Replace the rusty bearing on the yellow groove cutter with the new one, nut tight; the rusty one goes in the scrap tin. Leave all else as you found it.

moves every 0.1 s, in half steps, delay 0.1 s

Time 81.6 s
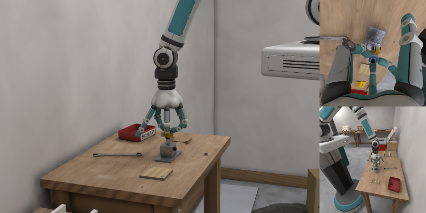C514 R504607600500600500557499418024t500480632i595469643m512516632r489516632l402468641e553455589

R502492501i499500500m501500500
R504476501t500499500m501501500r500501500
R508458500i499500500r499500499l501500501
R527450502500490500500t500497499m502503499r498502499
R550454502500480500500t500495500i507498496m502503500r497504500l496498497
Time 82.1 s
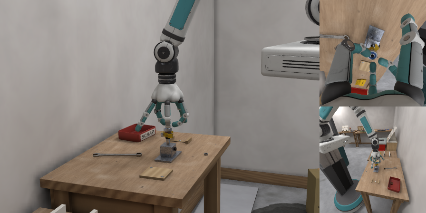C514 R505600600500600500558500418027t500479632i594469643m513518632r488517632l401468641e556451588

R577474502500478500500i512496492l492498494
R596498504500480500500i512496492l491497493
R598524505500478500500i510497492l494498495
R587546504500476500500i508498493r499500500l491497492
R564566503500476500500i506498494
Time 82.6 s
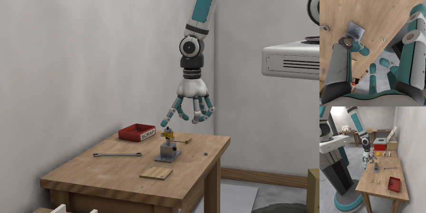C514 R529601601500600500575500434035t500474632i608465634m515520632r485521632l395466636e564443591

R542578502500478500500m500501500l492497493
R523568501500484500500i503499497l494498495
R510546500500490500500
R504522501
hold
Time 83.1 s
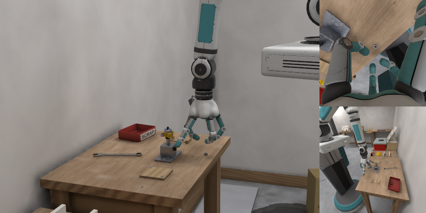C514 R535617601500600499583499445036t500474632i612463629m515521632r485521632l388464630e556454595

Rl499500499
hold
R502494500t500501500m499499500r501499500
R502478500500508500500t500505500m497496500r503496500
R504458499500518500500
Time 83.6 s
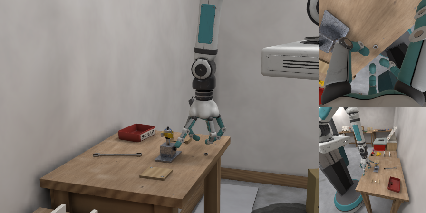C514 R535615601500600500582500443034t500475632i612463629m514520632r485520633l387463629e556453595

R504432501500532500500m497496500r503496500
R502416501500548500500t500501500i500500501m500499500r501499500l501500500
R505414503500566500500t500503498i498501502m498498498r502498498l503501503
R505426505500580500500t500499500i500500501m500500501r501500500l499500500
R506468509500588500500t500501499i499500501m499498499r502498499l500500501
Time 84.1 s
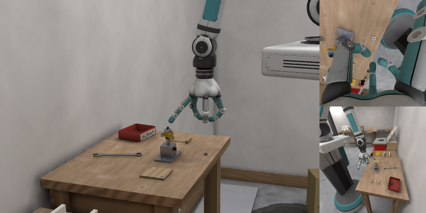C514 R535594602499600500542500409024t500480631i612464630m512516632r488516632l388464630e571437590

R508516508500592498500t500503498i495502504m498497498r502497498l503501503
R506558507500586498500t500500501i501500499m500500501r500500501l500500499
R503586505500574500500t500500501i501500499m500500501r500500501l499500499
R503592503500560500500t500499503i504499497m501501502r499502502l498499498
R504582501500546500500t500500501l496499496
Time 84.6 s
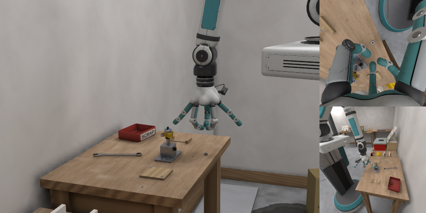C514 R536611603501600500469500405023t500480632i612464630m511515632r489515632l390464632e559449596

R504560499500530502500r499501500l497499497
R504538499500518502500
R504516501l498499498
hold
R502498500
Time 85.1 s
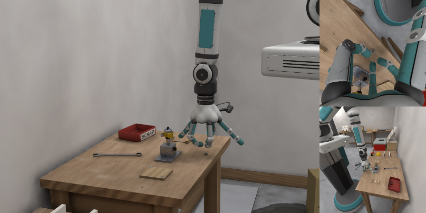C514 R537620603500600500454500411024t500480633i613464629m512516633r488516632l388464630e554457598

Rl499500499
hold
R502498501
R502506501500510500500
R502520500500524500500
R504530499500524500500l498499498
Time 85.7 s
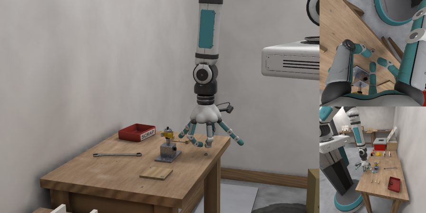C514 R536622603500600500449500414024t500480633i613464629m512516633r488516632l389464631e552460598

R504534499500514500500
R502528501
R502518501l499500499
R502510500
hold
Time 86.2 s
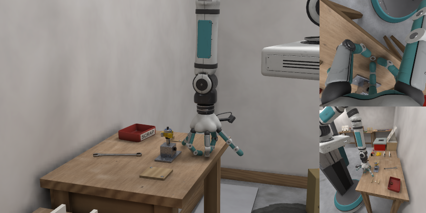C514 R537629603500600500441500419024t500480633i613464629m512516633r488516632l387463629e549466599

Rm500501500
hold
Rl498499498
Rt500503501m498498501r502498501l499499499
Rt500504501m497497501r503497501
Rt500504500m497496500r503496500
Rt500505500m497496500r503496500
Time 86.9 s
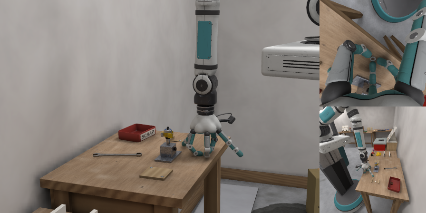C514 R536629603500600500441500419018t500484633i613464629m510514633r490514633l388463630e549466599

Rt500505500m497496500r503496500
R504500501m497496500r502496500
Rt500500499m500499500r500499500
Rt500502497i498500501m499498497r501498497l501500501
Rt500505496i495501504m498496496r503497496l504501503
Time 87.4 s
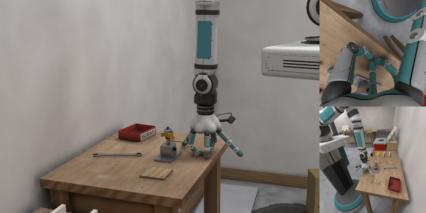C514 R536629603500600500441500419011t500487633i613464629m507511633r492511633l388463630e549466599

Rt500507495i494502505m497495496r503496496l507503506
Rt500506496i494502505
Ri494502505l506502505
Ri494502505r503496497l506502505
Ri494502504l506502505
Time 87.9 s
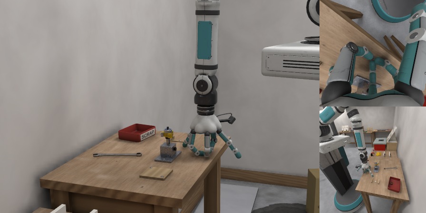C514 R537629603500600500441500419010t500488632i605466636m507510632r492510631l392465633e549466599

Ri494502504l506502505
R504494499i494502504
R504486499i493502504l506502505
R502476500500496500500i493502504l506502505
R500468500500492500500
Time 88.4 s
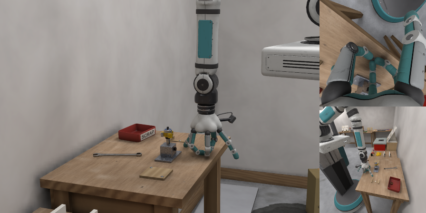C514 R537628603500600500442500419010t500488632i596469642m507510632r492510632l397466637e550463599

R500452500500480500500i495502502l503501502
R498430500500466500500
R496410499500452500500
R487400499500438500500i499500501l502501501
R477400499500426498500
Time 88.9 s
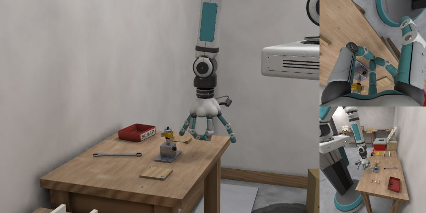C514 R536612603500600500464500407010t500488632i590471645m507510632r492510632l401468640e558450595

R464406496500414498500r504497497l503501502
R447426494500406500500l504501502
R433454494498404500500
R418482493498412500500
R407508491500424500500m496495496r503496497l503501501
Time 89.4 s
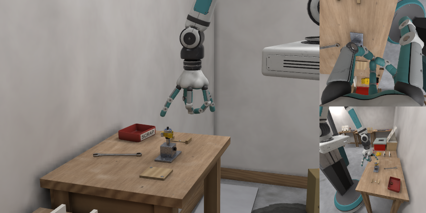C514 R521590602500600500552500415010t500488632i589471645m508510632r493511632l406469643e567439588

R418524491500432500500
R445536493500436500500l503501501
R472536496500450502500l503501501
R492530500499474502500
R502520501499490502500
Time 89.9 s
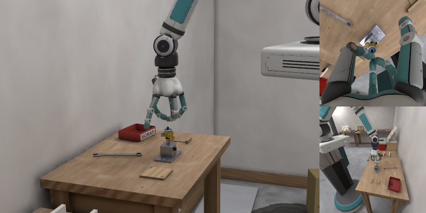C514 R504598600501600500590499456009t500488632i589471645m507510632r493510632l410471645e557450588

hold
hold
hold
R502502500
R502508500
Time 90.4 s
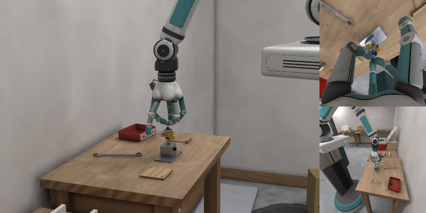C514 R504600600500600500591500458009t500488632i589471645m507510632r493510632l411471645e556451588

R502508501
R502506501
R502506501
R502506500500502500500
R502504501500516500500
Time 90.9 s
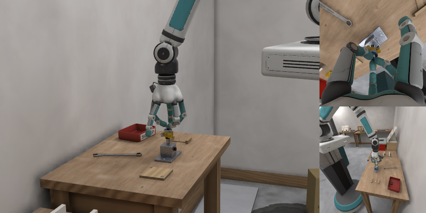C514 R504602600500600500591500458009t500488631i589471645m507510632r493511632l411471645e555452588

R502504501500536500500
R502504501500566500500
R502504501500590500500
R502502501500600500500
R502502501500602500500
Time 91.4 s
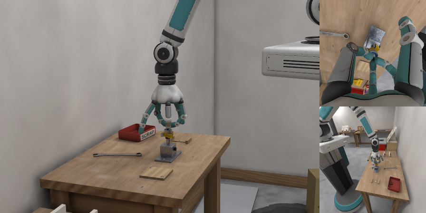C514 R504602600500600500554500416009t500488631i589471645m507511632r493511632l411471645e555452589

R502504501500604500500
R502504501502604500500
R502502501500602500500
R502502501500602500500
R502502501500604500500
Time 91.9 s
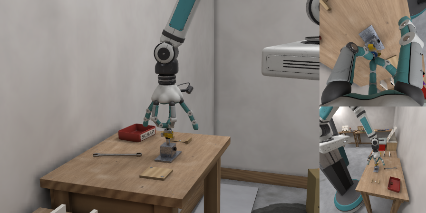C514 R504603600500600500453500412009t500488631i589471645m508511632r493511632l411471645e555452588

R502502501500604500500
R502502501500602500500
R502502501500602500500
R502502501500604500500
R502502501500604500500
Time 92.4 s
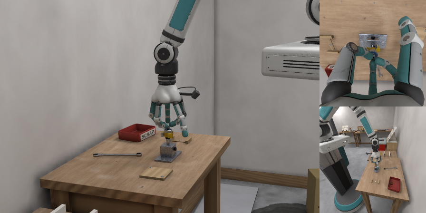C514 R504603600500600500400500490009t500488631i589471645m508510632r493511632l411471645e555452588

R502502501500602500500
R502502501500602500500
R502502501500604500500
R502502501500604500500
R502502501500602500500
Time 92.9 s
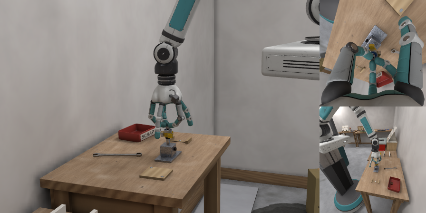C514 R504603600500600500429500570009t500488631i589471645m507510632r493510632l411471645e555452588

R502502501500602500500
R502502501500604500500t500505497r503496496
R502502501500604502500
R502502501500602502500
R502502501500602500500
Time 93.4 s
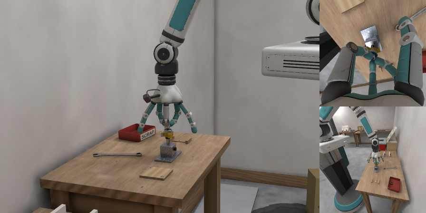C514 R504603600500600500527500596009t500488631i589471645m507510632r493510631l411471645e555452588

R502502501500604500500
R502502500500604500500
R502502500500604500500
R502502501500602500500
R502502501500602500500
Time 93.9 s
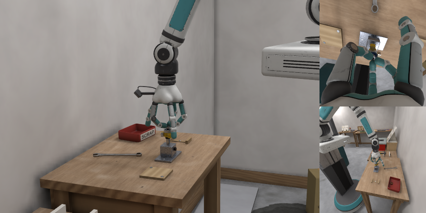C514 R504603600500600500595500531009t500488631i589471645m507510632r492511631l411471645e555452589

R502502500500576500500
R502502500500534500500
hold
hold
R502498500
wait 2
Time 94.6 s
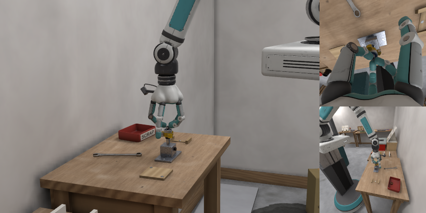C514 R504603600500600500600500498009t500488631i589471645m507511632r493511632l411471645e555452588

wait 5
R502500500500494500500t500504498
R502502500500482500500t500502499m498498498r502498498
R502502500500448500500t500499500m501500500r500501500
R502502500500414500500
R502502501500398500500t500498500m501501500r499501500
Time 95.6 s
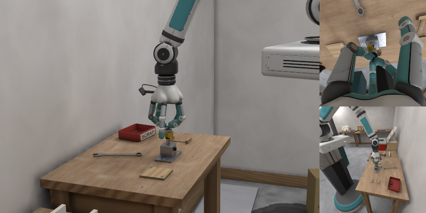C514 R504603600500600500597500526010t500488631i589471645m507511632r492511632l411471645e555452588

R502500501500396500500r499501500
R504500501498398500500t500497500i502500499m501502500r499502500l498499499
R504498499498396500500t500497500m502502500r499502500
R504498499500396500500
R502498501500398500500t500499501i510497495l490497495
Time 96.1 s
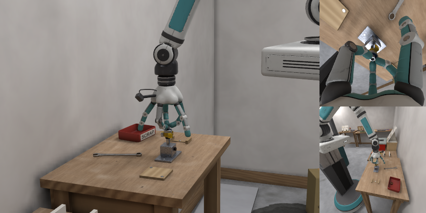C514 R504603600500600500531500595016t500484631i591471645m509513632r491513632l410470644e554453588

R502498501500398500500t500499501i513495492m501501501r499500501l485495491
R502498501500396500500i516494489r499500501l485495490
R504498499498396500500i512496490l488496491
R502498500498398500500i509497492l491497493
R502498501500398500500i506498495l494498495
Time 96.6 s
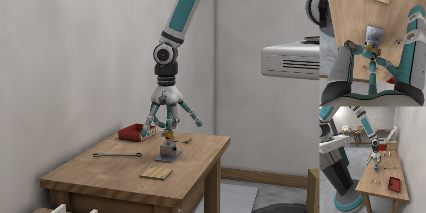C514 R504603600500600500445500584018t500483632i606465635m510514632r490514632l394465635e554453589

R502498501500396500500
R504498499500396500500l498500499
R504498499500398502500
R502498500500398500500
R502498501500398500500
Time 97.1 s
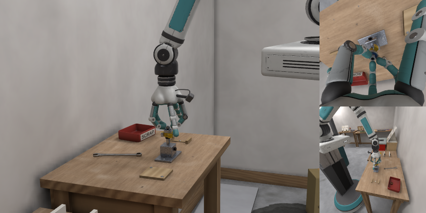C514 R504603600500600500400500491018t500483632i612463630m510514632r490514632l387464630e554453588

R502498501500398500500l499499499
R502498500500396500500i500500499
R502498500500396500500
R504498499500398500500i501500499
R504498501500398500500i504499496
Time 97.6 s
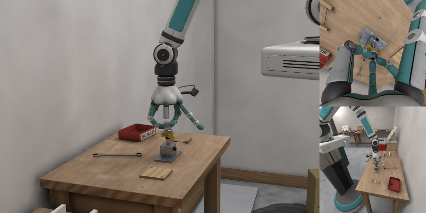C514 R504603600500600500445500417018t500483632i611464631m510514632r490514632l387463629e554453588

R502498501500396500500i504499496
R502498501498396500500
R502498500498398500500i503499497
R502498500500398500500
R504498499500396502500
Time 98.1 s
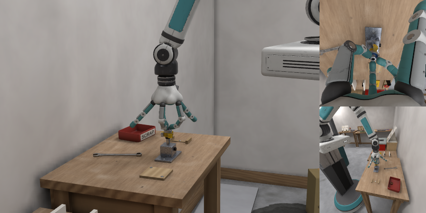C514 R504603600500600500539499408018t500483632i611464631m510514632r490514632l387463629e554453589

R504498501500398502500
R502498501500426500500
R502498500500466500500
hold
hold
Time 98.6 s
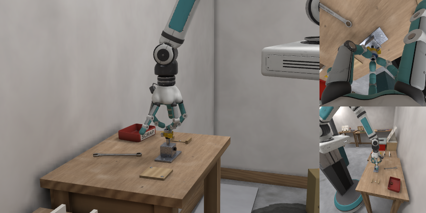C514 R504603600500600500591500459018t500483632i612464630m510514632r490514632l387463629e554453588

R502498501500504500500i501500499
R502498501500512500500t500503500m498497500r502497500
R502498501500526500500t500505500m497496500r503496500
R504498501500558500500i502499498r503496500
R504498499500588500500t500505500m497496500r501500500
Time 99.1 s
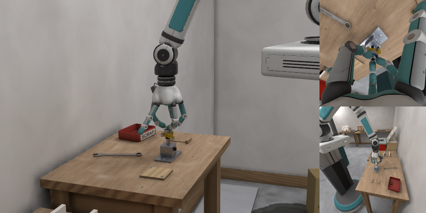C514 R504603600500600500586500450014t500485632i611464631m509512633r491512633l387463629e554453589

R502498500500600500500t500501499m499499499r501499498
R502500500500602500500t500503497i500500499m497498497r502496497l502501501
R502500500500602500500t500505495i496501503m496496495r503494495l505502504
R502498500500602500500t500506495i493502506m495495495r503494496l506502505
R502498501500602500500i494502505l506502505
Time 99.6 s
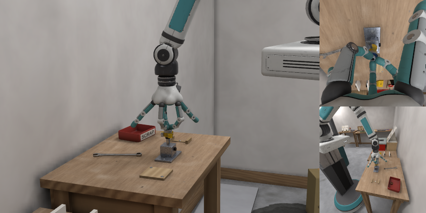C514 R504604600500600500503500400010t500488632i607465634m508510632r492511632l391464632e554453589

R502498501500602500500i496501503m495496496l506502505
R502498501502602500500t500505496i497501502l506502505
R502498501502602500500l506502504
R502498501500602500500l506502504
R502498501500602500500i501500499l506502504
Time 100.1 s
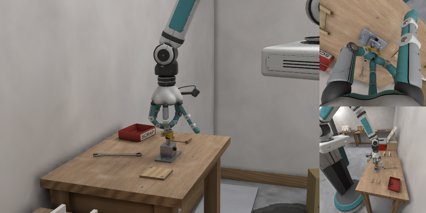C514 R504604600500600500425500434010t500488631i598468641m508510632r492511632l398467638e554453588

R502498501500604500500r503495497l507502504
R502498501500604502500l507502504
R502498501500602502500
R502498501500602500500l505502502
R502498501500602500500
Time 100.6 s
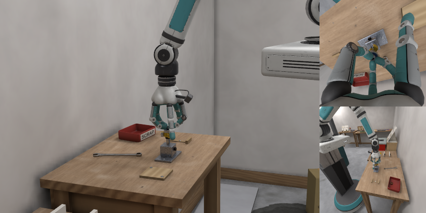C514 R504604600500600500407500536009t500488632i595469643m508510632r493511632l408470644e554453588

R502498501500602500500
R502498501500602500500
R502498501500602500500
R502498500500602502500
R502500500500602502500
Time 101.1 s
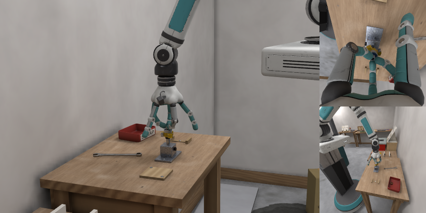C514 R504604600500600500478500598009t500488632i595469643m508509632r493510632l411471645e554453588

R502500501500602500500
R502498501500602500500
R502498500500602500500
R502500500500602500500
R502500500500604500500
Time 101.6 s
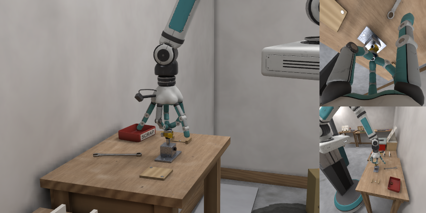C514 R504604600500600500569500573009t500488632i595469643m508510632r492510632l411471645e554453589

R502498500500604502500
R502498500500602502500
R502500500500574500500
R502500500500532500500
hold
